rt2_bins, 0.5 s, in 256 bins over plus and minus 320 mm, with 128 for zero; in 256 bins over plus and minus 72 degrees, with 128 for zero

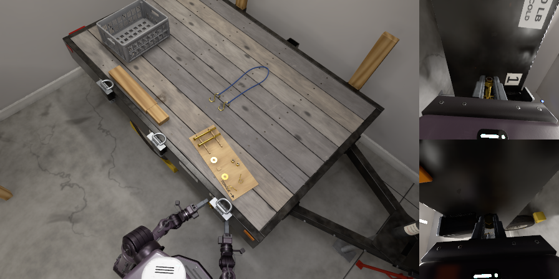R 474 84 635, 70 71 -5, -6 -1 -100, 18. L 474 249 634, 98 -17 7, -8 0 100, 18. Base. Camera 116 -71 2246, 35 33 -88, 73 -68 4

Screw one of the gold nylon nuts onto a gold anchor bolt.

0 128 128 129 127 165 127 254 128 128 127 128 78 128 255 128 128 128
